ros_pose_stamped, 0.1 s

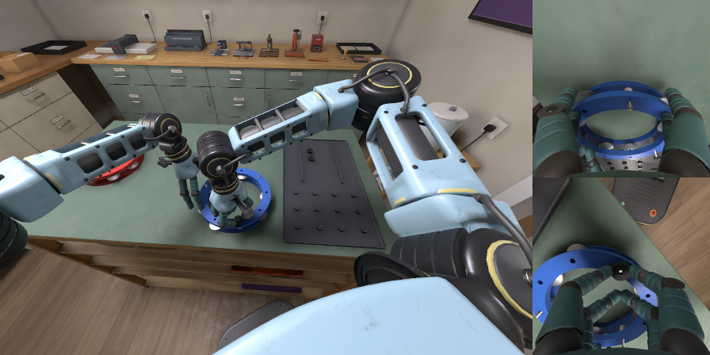R 378 -64 58, 0 -1 -100, -27 96 -1, 17, tips 18 -17 131, 19 16 131, -19 5 127, -19 -7 127. L 518 -13 47, -13 -17 -98, 79 -61 1, 112, tips 19 66 131, 19 -66 131, -19 -67 131, -19 66 131. Base. Head -26 49. Camera 121 -35 497, 59 -29 -76, -44 -90 0
right_pose: {position: {x: 0.3782, y: -0.0640, z: 0.0583}, orientation: {x: -0.137, y: 0.991, z: -0.003, w: 0.001}}
right_gripper: {position: 0.0174}
right_thumb: {thumb_x: 0.0184, thumb_y: -0.0173, thumb_z: 0.1308}
right_index: {index_x: 0.0186, index_y: 0.0163, index_z: 0.1305}
right_middle: {middle_x: -0.0186, middle_y: 0.0055, middle_z: 0.1271}
right_ring: {ring_x: -0.0186, ring_y: -0.0066, ring_z: 0.1271}
left_pose: {position: {x: 0.5175, y: -0.0131, z: 0.0472}, orientation: {x: 0.892, y: 0.440, z: -0.095, w: 0.049}}
left_gripper: {position: 0.1117}
left_thumb: {thumb_x: 0.0186, thumb_y: 0.0661, thumb_z: 0.1310}
left_index: {index_x: 0.0186, index_y: -0.0661, index_z: 0.1310}
left_middle: {middle_x: -0.0186, middle_y: -0.0667, middle_z: 0.1308}
left_ring: {ring_x: -0.0186, ring_y: 0.0661, ring_z: 0.1312}
base: {forward: 0.0000, left: 0.0000, turn_left: 0.000}
head: {pan: -0.460, tilt: 0.856}

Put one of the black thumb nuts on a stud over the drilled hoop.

right_pose: {position: {x: 0.3807, y: -0.0653, z: 0.0568}, orientation: {x: -0.082, y: 0.997, z: 0.000, w: 0.002}}
right_gripper: {position: 0.0028}
right_thumb: {thumb_x: 0.0185, thumb_y: -0.0049, thumb_z: 0.1265}
right_index: {index_x: 0.0186, index_y: -0.0016, index_z: 0.1230}
right_middle: {middle_x: -0.0186, middle_y: -0.0004, middle_z: 0.1244}
right_ring: {ring_x: -0.0186, ring_y: -0.0005, ring_z: 0.1244}
left_pose: {position: {x: 0.5176, y: -0.0128, z: 0.0364}, orientation: {x: 0.892, y: 0.441, z: -0.089, w: 0.044}}
left_middle: {middle_x: -0.0186, middle_y: -0.0438, middle_z: 0.1367}
left_ring: {ring_x: -0.0186, ring_y: 0.0476, ring_z: 0.1365}
